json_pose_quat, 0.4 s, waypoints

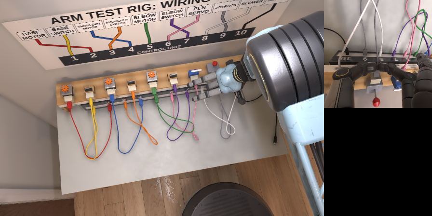R 692 6 138, 19 21 -96, -2 98 21, 0, tips 0 -13 158, 30 107 170, 0 8 161, -30 113 166. Base. Camera 362 338 1157, 28 -8 -96, -27 -96 0
{"arm": {"position": [0.692, 0.006, 0.138], "rotation": [0.098, 0.000, 0.989, 0.108], "gripper": 0.000, "thumb": [0.000, -0.013, 0.158], "index": [0.030, 0.107, 0.170], "middle": [0.000, 0.008, 0.161], "ring": [-0.030, 0.113, 0.166]}, "base": [0.000, 0.000, 0.000]}

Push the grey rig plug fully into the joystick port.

{"arm": {"position": [0.699, 0.006, 0.138], "rotation": [0.099, -0.002, 0.989, 0.108], "thumb": [0.000, -0.010, 0.157], "index": [0.030, 0.110, 0.168], "middle": [0.000, 0.004, 0.158], "ring": [-0.030, 0.111, 0.168]}, "base": [0.000, 0.000, 0.001]}
